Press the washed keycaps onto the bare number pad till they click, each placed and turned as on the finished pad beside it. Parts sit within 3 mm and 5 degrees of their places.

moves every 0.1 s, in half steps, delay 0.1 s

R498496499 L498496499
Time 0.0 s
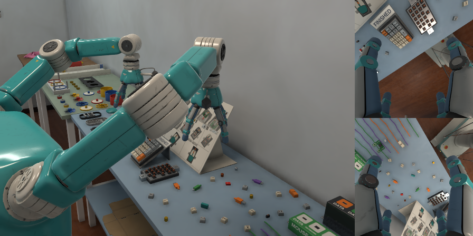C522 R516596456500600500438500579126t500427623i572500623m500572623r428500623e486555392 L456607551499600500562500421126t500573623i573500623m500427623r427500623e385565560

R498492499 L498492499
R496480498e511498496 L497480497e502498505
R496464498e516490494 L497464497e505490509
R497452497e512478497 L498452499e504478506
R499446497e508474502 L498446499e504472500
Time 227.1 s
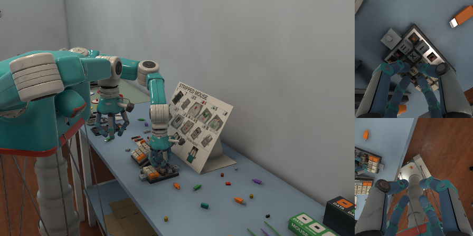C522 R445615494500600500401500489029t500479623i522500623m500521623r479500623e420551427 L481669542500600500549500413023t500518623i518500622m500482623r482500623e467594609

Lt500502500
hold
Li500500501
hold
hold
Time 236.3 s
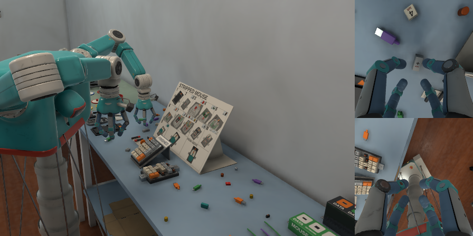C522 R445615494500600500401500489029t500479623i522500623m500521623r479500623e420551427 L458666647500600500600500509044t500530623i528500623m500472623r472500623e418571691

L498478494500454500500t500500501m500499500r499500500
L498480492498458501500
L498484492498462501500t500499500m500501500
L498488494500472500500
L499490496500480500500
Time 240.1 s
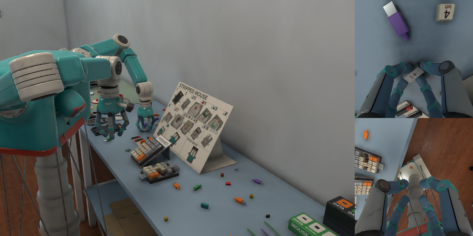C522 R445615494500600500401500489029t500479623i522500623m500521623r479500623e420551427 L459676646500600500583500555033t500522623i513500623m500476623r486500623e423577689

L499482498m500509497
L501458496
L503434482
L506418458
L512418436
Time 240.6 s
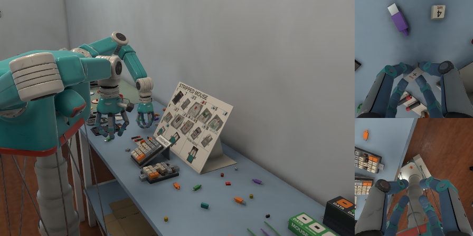C522 R445615494500600500401500489029t500479623i522500623m500521623r479500623e420551427 L459668644500600500583500555031t500522623i513500623m500477623r487500623e421573690

L517426422500502500500
L518440411e557498468
L519456403500502500500e574504455
L520468398e582510445
L521476396500502500500e583514436
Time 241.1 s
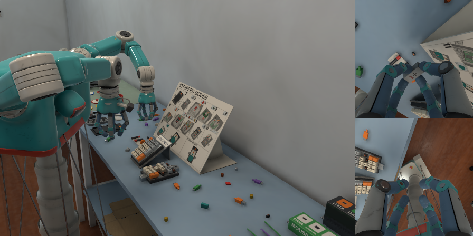C522 R445615494500600500401500489029t500479623i522500623m500521623r479500623e420551427 L464651622500600500584500554031t500522623i513500623m500477623r487500623e434571682

L523480395e580514426
L521480396498502501500e572508420
L521482396e566512414
L523484395e559510411
L521490396499502498500
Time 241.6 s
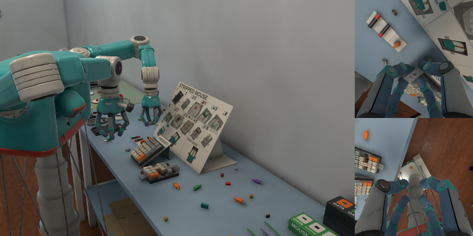C522 R445615494500600500401500489029t500479623i522500623m500521623r479500623e420551427 L471645593500600500585500553031t500522623i513500623m500477623r487500623e455574661

L521496394
L521502394500502500500
L521508396
L520518398498502499500
L519532403
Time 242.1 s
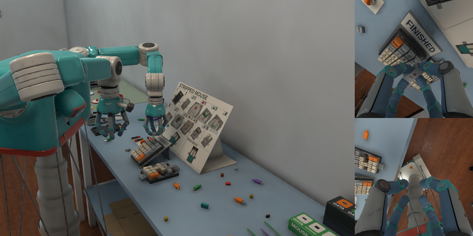C522 R445615494500600500401500489029t500479623i522500623m500521623r479500623e420551427 L477646563500600500586500552031t500522623i513500623m500477623r487500623e467578633

L520542406500502500500
L520548406
L517542416499502498500
L514532433
L508520458
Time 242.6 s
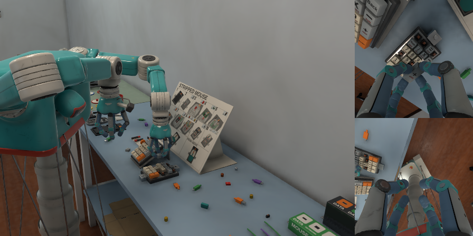C522 R445615494500600500401500489029t500479623i522500623m500521623r479500623e420551427 L483657537499600500587500550031t500522623i513500623m500477623r487500623e467588606

L503508482
hold
hold
hold
hold
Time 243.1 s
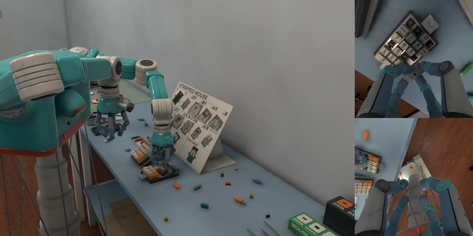C522 R445615494500600500401500489029t500479623i522500623m500521623r479500623e420551427 L484660531500600500587500550031t500522623i513500623m500477623r487500623e466590599

L499512502
L499526504500502500500
L501528504
L501522504i492500496m500509496r508500496
L499520502
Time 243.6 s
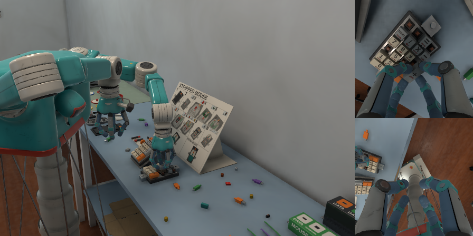C522 R445615494500600500401500489029t500479623i522500623m500521623r479500623e420551427 L485666532500600500587500549031t500522623i513500623m500477623r487500623e465593599

L498516501
hold
L498500501
hold
hold
hold
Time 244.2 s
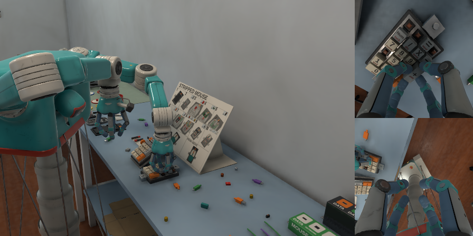C522 R445615494500600500401500489029t500479623i522500623m500521623r479500623e420551427 L484669532500600500587500549031t500522623i513500623m500477622r487500623e465595599

hold
hold
L498496501
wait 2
Lt500497498i496500498m500505498r504500498
Lt500499500i499500500m500501500r501500500
Lt500502500i501500500m500499500r499500500
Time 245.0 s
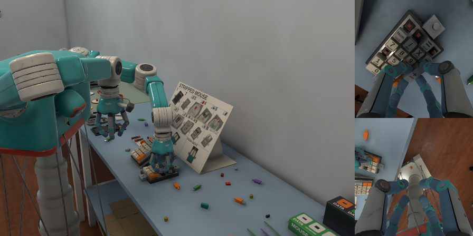C522 R445615494500600500401500489029t500479623i522500623m500521623r479500623e420551427 L484669532500600500587500549032t500522622i513500623m500477622r487500623e465595599

Lt500503500i503500500m500497500r497500500
Lt500504500i504500500m500496500r496500500
Lt500507500i512500500m500493500r488500500
Lt500504500i513500500m500495500r487500500
Lm500498500
Lm500501500
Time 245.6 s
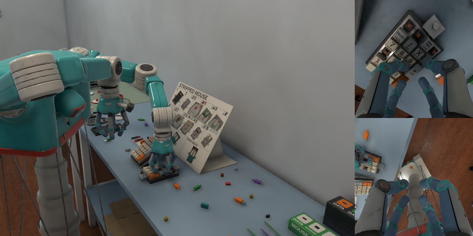C522 R445615494500600500401500489029t500479623i522500623m500521623r479500623e420551427 L484669532500600500587500549045t500529623i523500623m500470623r477500623e465595599

hold
hold
L498496501
Lm500500501
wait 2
L498490501500496500500t500496500i495500500m500505500r505500500
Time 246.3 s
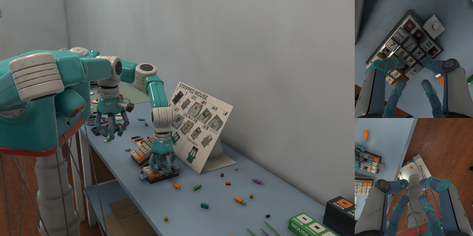C522 R445615494500600500401500489029t500479623i522500623m500521623r479500623e420551427 L484669532500600500587500549044t500529623i528500623m500471623r471500623e465595599

L496486501500490500500m500506500
L496488501t500496501i495500500m500506500r505500500
L498492501t500496501i495500500m500506500r505500500
Lt500496500i495500500m500506500r505500500
Lt500494500i495500500m500506500r505500500
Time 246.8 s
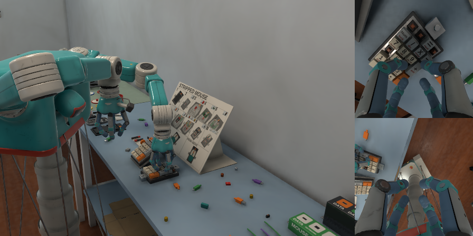C522 R445615494500600500401500489029t500479623i522500623m500521623r479500623e420551427 L484667533500600500585500553032t500523624i522500623m500478624r477500623e465594600

Lt500494500i494500500m500506500r505500500
Lt500495500i494500500m500506500r505500500
Lt500494500i494500500m500506500r505500500
Lt500494500i494500500m500506500r505500500
Lt500494500i494500500m500506500r505500500
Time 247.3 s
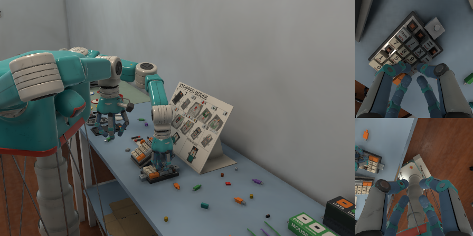C522 R445615494500600500401500489029t500479623i522500623m500521623r479500623e420551427 L484667533500600500585500553015t500515623i515500624m500486624r484500623e465594600

Lt500495500i495500500r506500500
Lt500498499i497500499m500503499r502500499
Lt500492496i488500494m500512493r511500494
L498502501t500499500i499500500m500501500r502500500
L498508501r501500501
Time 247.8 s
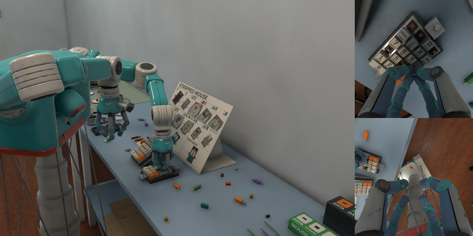C522 R445615494500600500401500489029t500479623i522500623m500521623r479500623e420551427 L484667533500600500585500553001t500508622i507500622m500493622r492500621e465594600

L498510501m500498501
L500508500
L500504500500504500500
L498504501500508500500
L498510501500506500500
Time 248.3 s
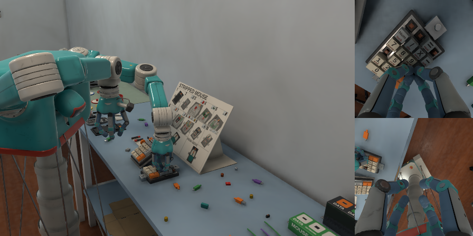C522 R445615494500600500401500489029t500479623i522500623m500521623r479500623e420551427 L484669532500600500586500551004t500509623i509500624m500491623r491500623e465595599

L498518501
L498524501
L496528501
L496528501
hold
Li499500499
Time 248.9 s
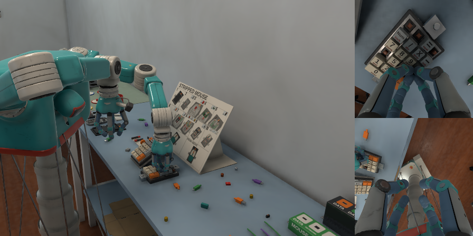C522 R445615494500600500401500489029t500479623i522500623m500521623r479500623e420551427 L484670532501600500587499549003t500508623i509500624m500492622r491500623e465595599

Lr500500501
L498524501t500505501i504500500m500494502r495500501
L497504503501502502500t500515501i512500500m500484502r485500501
L496476507t500518501m500481501r483500501
L490444528500504500500t500517501i513500501m500481501
L482424551500508500500t500504500i506500500m500494500r496500500
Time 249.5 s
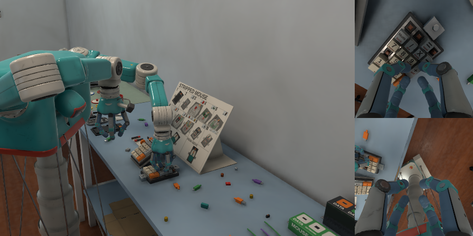C522 R446615494500600500401500489029t500479623i522500623m500521623r479500623e420551427 L484666534500600500588500548030t500523623i518500623m500479623r479500623e465594600

L477426569500510500500t500497500i502500500m500501500r501500500
L475434578500510500500m500505500
L475442585500510500500
L472450590501508502500
L470466595501508502500
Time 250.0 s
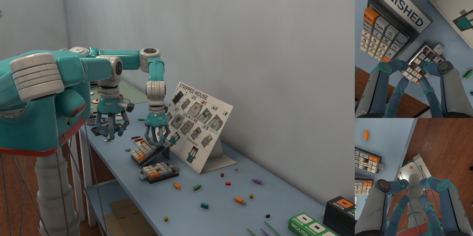C522 R445615494500600500401500489029t500479623i522500623m500521623r479500623e420551427 L478648554501600499592500540030t500522623i521500623m500478623r478500623e468582623

L470480596502510499500e480474596
L469488599502510499500e472476594
L469492599501510502500
L469496601501510502500
L469498601500508500500
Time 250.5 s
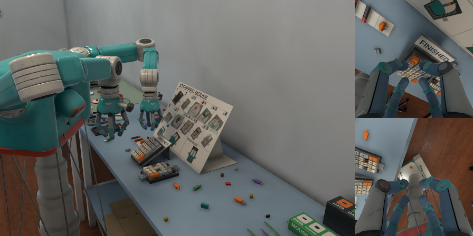C522 R445615494500600500401500489029t500479623i522500623m500521623r479500623e420551427 L470644581500600500595500532029t500522623i521500623m500479623r479500623e462575649

L469502601500508500500
L473504600502510499500
L478504601502510499500
L482504601500510500500
L487504604501510502500
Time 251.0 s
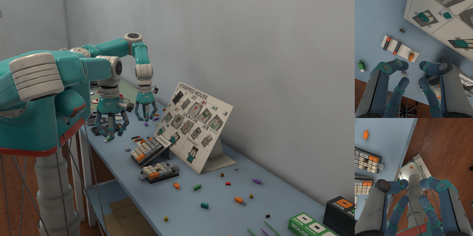C522 R445615494500600500401500489029t500479623i522500623m500521623r479500623e420551427 L462646609500600500597500523029t500522623i521500623m500479623r479500623e444572674

L493502604502508501500e417472552
L499502602502508499500
L507506602500510500500
L511518601500510500500
L516528595500510500500
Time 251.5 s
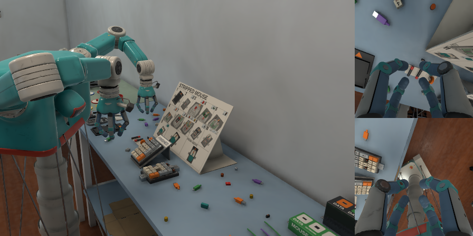C522 R445615494500600500401500489029t500479623i522500623m500521623r479500623e420551427 L462648638500600500599500515029t500522623i521500623m500479623r479500623e421566688

L518540590502510499500
L519546584502508499500
L514540569500508500500
L511530551499506498500
L506516527
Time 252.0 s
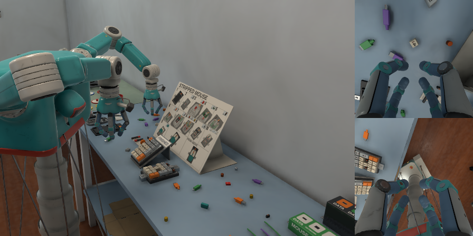C522 R445615494500600500401500489029t500479623i522500623m500521623r479500623e420551427 L467659660500600500600500507029t500522623i521500623m500479623r479500623e414567691

hold
hold
hold
L498496501
L498498501500496500500
L502504501500478500500
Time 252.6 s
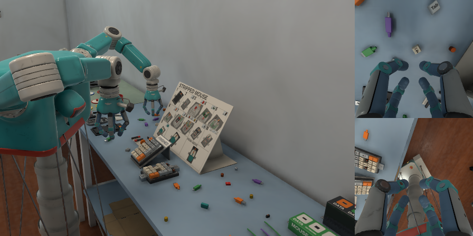C522 R445615494500600500401500489029t500479623i522500623m500521623r479500623e420551427 L467660663500600500600500506029t500522623i521500623m500479623r479500623e414567692

L505510503500456500500
L508514506500434500500
L509518508500420500500
L509520508498414501500
L511520507498414501500e517508495
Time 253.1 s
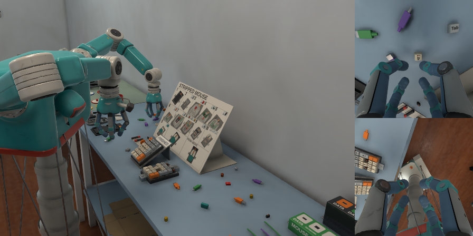C522 R445615494500600500401500489029t500479623i522500623m500521623r479500623e420551427 L469665664500600500581500558029t500522623i521500623m500479623r479500623e416569691

L508520506500418500500e515506495
L506518505500422500500e513510496
L503522503500434500500e515512495
L506526505500450500500
L502528501500472500500
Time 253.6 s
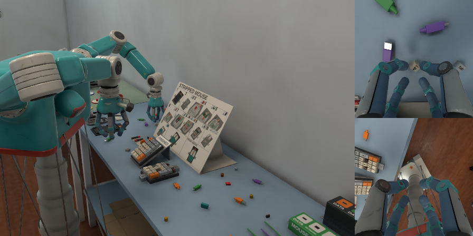C522 R445615494500600500401500489029t500479623i522500623m500521623r479500623e420551427 L472671665500600500524500597029t500522623i521500623m500479623r479500623e420572690

L500528500
L498516501
L498504501
hold
hold
L500498500t500494500i495500500m500505500r505500500
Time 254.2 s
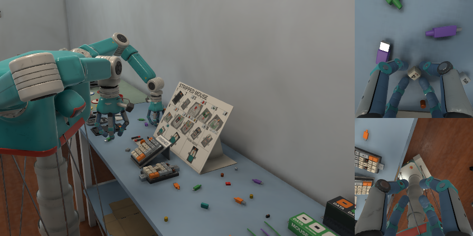C522 R445615494500600500401500489029t500479623i522500623m500521623r479500623e420551427 L472676666500600500516500599029t500522623i521500623m500479623r479500623e422575689

L502498499
Lt500494500i495500500m500506500r506500500
Lt500494500i495500500m500506500r506500500
Lt500494500i495500500m500506500r506500500
Lt500494500i495500500m500506500r506500500
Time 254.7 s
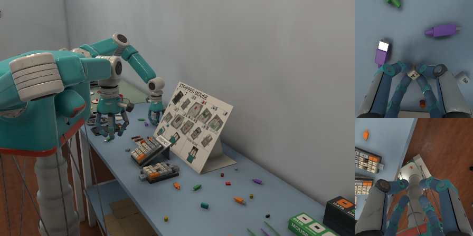C522 R445615494500600500401500489029t500479623i522500623m500521623r479500623e420551427 L472676665500600500516500599015t500514624i516500623m500485624r485500624e423575689

Lt500499499i494500500m500501499r501500499
Lt500496498i497500498m500506497r505500498
L498498501t500493496i492500495m500511494r510500495
Lt500491496i492500495m500512495r511500495
L498494501t500493497i493500497m500510496r509500496
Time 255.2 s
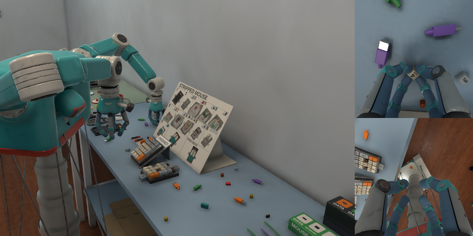C522 R445615494500600500401500489029t500479623i522500623m500521623r479500623e420551427 L472676665500600500516500599012t500512624i513500623m500486624r487500624e423575689

L498474499500504500500m500509496
L498448494500514500500i493500497
L492428479500540500500m500510495
L487414462500568500500
L483414449500580500500i492500496
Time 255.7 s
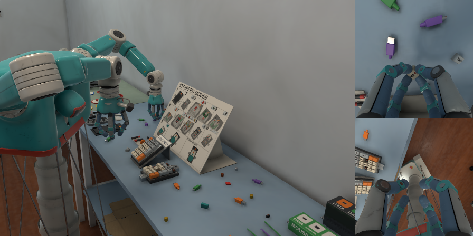C522 R445615494500600500401500489029t500479623i522500623m500521623r479500623e420551427 L471664662500600500538500593012t500512624i513500623m500487624r487500624e419571690

L481416443500584500500t500493496r509500495
L479420437500584500500t500492496m500511495r510500495
L480428431500582500500i491500496
L479452421500582500500i491500495
L477476409500584500500
